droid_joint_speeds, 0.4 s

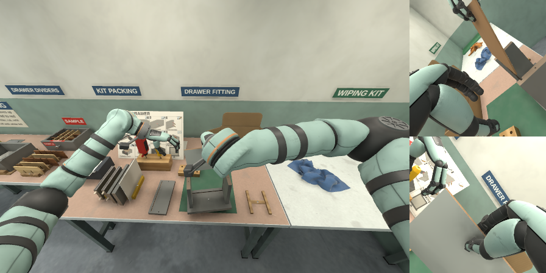R joints 97 41 -73 124 76 -110 123, 461 7 326, 36 0 -93, 90 25 34, 0, tips 13 36 104, 18 45 105, 3 44 106. L joints 54 45 -23 84 129 -95 -20, 532 158 255, 3 -26 -96, -13 95 -27, 40, tips 13 -13 104, 17 -66 105, 4 -65 105. Torso joints 290. Base. Camera 126 4 631, 81 3 -59, 3 -100 0

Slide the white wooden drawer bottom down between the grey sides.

[-0.02, -0.01, -0.02, 0.01, -0.05, 0.00, 0.01, 0.99, 0.000, 0.000, 0.000, 0.000, 0.000, 0.000, 0.000, 0.000, 0.000, 0.00, 0.00, 0.00, 0.00, 0.00, 0.00, 0.00, 0.50, 0.000, 0.000, 0.000, 0.000, 0.000, 0.000, 0.000, 0.000, 0.000, 0.000, 0.000, 0.000, 0.000]
